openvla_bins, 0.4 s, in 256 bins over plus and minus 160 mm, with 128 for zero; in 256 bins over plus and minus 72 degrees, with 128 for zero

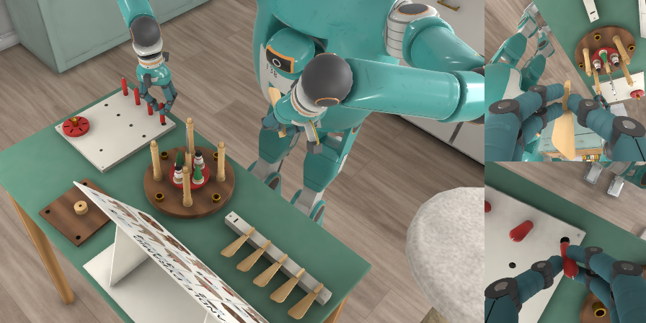R -224 -149 1334, 2 68 73, 97 18 -19, 2, tips 0 -9 145, 12 9 146, -12 10 146. L 79 -67 917, -17 20 96, -96 17 -21, 1, tips 0 10 145, 12 -8 146, -12 -8 147. Base. Camera 976, 4 -66 -75

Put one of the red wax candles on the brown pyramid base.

101 131 72 128 132 133 0 128 128 128 128 128 128 128 128 128 128 128 128 128 128 128 0 128 128 128 128 128 128 128 128 128 128 128 128
